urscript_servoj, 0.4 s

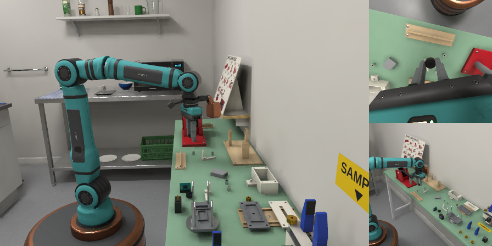R joints 4 -8 107 -1 81 -39, 576 -43 120, 0 -1 -100, -58 82 -1, 25. Camera 761 -1204 490, -17 95 -26, 98 17 -3
servoj([0.0781, -0.1351, 1.8606, -0.0102, 1.4091, -0.6892])
rq_move(198)

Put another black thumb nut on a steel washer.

servoj([-0.0907, -0.1707, 1.8495, 0.0016, 1.4618, -1.1982])
rq_move(255)
